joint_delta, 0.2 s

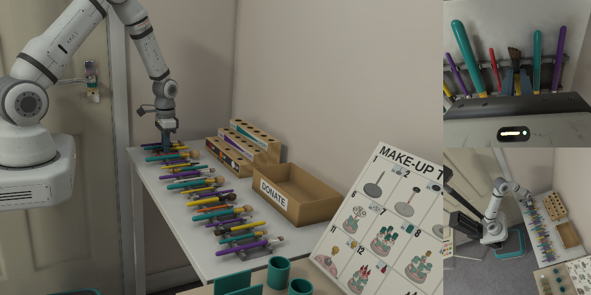R joints -30 39 115 0 26 23, 473 242 26, 0 0 -100, -13 99 0, 10. Torso joints 467. Camera 259 -1057 522, 29 89 -35, 95 -30 4

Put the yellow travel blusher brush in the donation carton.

R509468503505524502490
